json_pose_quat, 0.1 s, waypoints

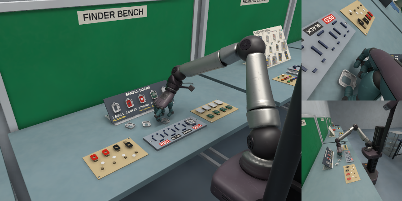R 532 49 17, 0 0 -100, -10 100 0, 28, tips 16 17 106, 16 77 107, 7 44 74, -10 41 66, -21 39 60. Base. Camera -223 682 625, 72 -53 -46, -60 -80 -1
{"arm": {"position": [0.532, 0.049, 0.017], "rotation": [0.002, 0.049, -0.999, -0.002], "gripper": 0.028, "thumb": [0.016, 0.017, 0.106], "index": [0.016, 0.077, 0.107], "middle": [0.007, 0.044, 0.074], "ring": [-0.010, 0.041, 0.066], "little": [-0.021, 0.039, 0.060]}, "base": [0.000, 0.000, 0.000]}

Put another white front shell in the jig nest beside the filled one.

{"arm": {"position": [0.532, 0.049, 0.010], "rotation": [0.003, 0.047, -0.999, 0.000], "gripper": 0.025, "thumb": [0.016, 0.019, 0.106], "index": [0.016, 0.075, 0.107], "middle": [0.007, 0.044, 0.073], "little": [-0.022, 0.040, 0.058]}}
